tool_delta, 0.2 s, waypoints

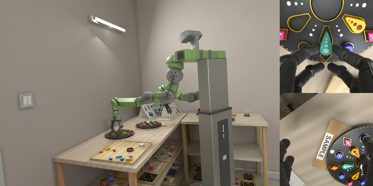R 225 378 1966, 0 100 0, -80 0 -60, 126, tips 18 -74 147, 18 74 147, -18 74 147, -18 -74 147. L -233 442 1640, -2 98 -18, 99 -1 -17, 19, tips 18 16 147, 18 -18 147, -18 -11 144, -18 10 144. Base. Camera 497, -1 7 100, 100 7 0

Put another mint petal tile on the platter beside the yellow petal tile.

R501500500 L503499501501500500485t500496498i500505498m500497501r500503501 B500500500
